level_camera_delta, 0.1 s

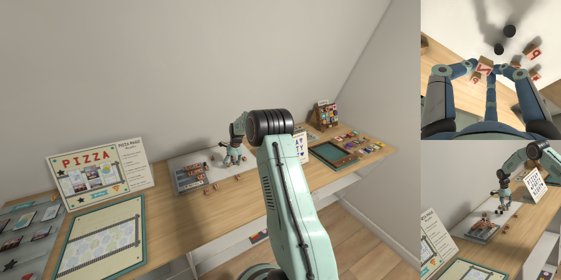R 139 662 611, 0 100 0, 85 0 53, 20, tips 0 -34 146, 8 5 145, -8 5 147. Base. Camera 736, 0 62 79, 100 0 0

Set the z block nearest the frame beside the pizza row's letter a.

R458495485500472500485t500509497i499495498m502494498
